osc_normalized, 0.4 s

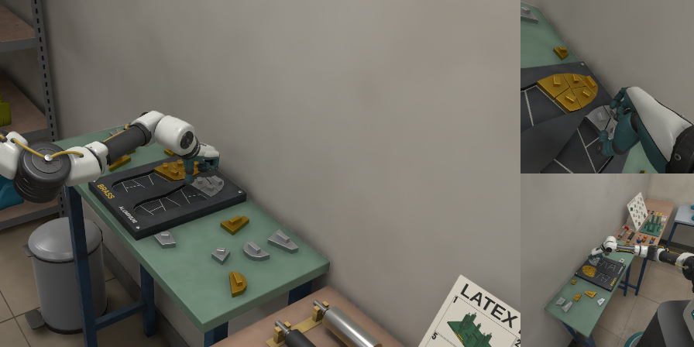R 478 -606 54, 11 0 -99, 99 -10 11, 29, tips 15 16 107, 16 78 108, 6 44 73, -10 41 62, -21 38 57. Base. Camera -681 -1198 829, 81 29 -50, 37 -92 7

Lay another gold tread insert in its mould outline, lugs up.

[0.065, 0.654, 0.005, -0.006, 0.026, -0.169, 0.37, 0.000, 0.000, 0.000, 0.000, 0.000, 0.000, 0.000, 0.000, 0.000, 0.001, -0.003, 0.015, -0.003, 0.001, 0.009, 0.000, 0.000, 0.000]
